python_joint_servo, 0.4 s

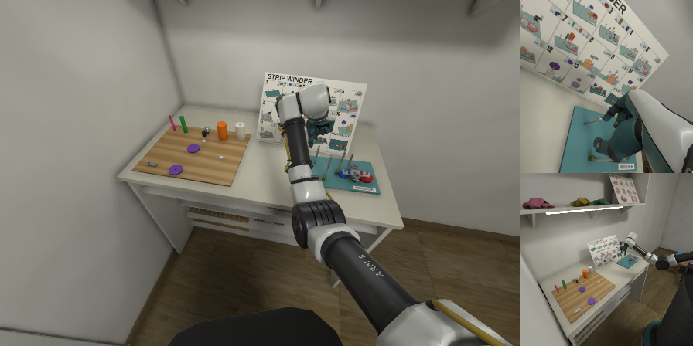R joints 55 -2 69 -27 -93 29, 649 -288 161, -6 -7 -100, 79 -61 0, 18, tips 15 23 125, 15 70 125, 6 44 74, -10 40 66, -21 39 59. Torso joints 317. Base. Head -8 43. Camera 102 -14 598, 68 -10 -72, -14 -99 1
arm.servo_j([0.962, -0.037, 1.206, -0.470, -1.615, 0.502])
arm.gripper.move(0.018)
arm.move_thumb(0.015, 0.023, 0.125)
arm.move_index(0.015, 0.070, 0.125)
arm.move_middle(0.006, 0.044, 0.074)
arm.move_ring(-0.010, 0.040, 0.066)
arm.move_little(-0.021, 0.039, 0.059)
torso.move(0.317)
base.move(0.000, 0.000, 0.000)
head.move(-0.141, 0.752)

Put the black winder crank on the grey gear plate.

arm.servo_j([0.981, -0.085, 1.174, -0.247, -1.469, 0.062])
arm.move_thumb(0.016, 0.023, 0.124)
arm.move_index(0.015, 0.069, 0.125)
arm.move_middle(0.006, 0.044, 0.075)
arm.move_ring(-0.010, 0.040, 0.065)
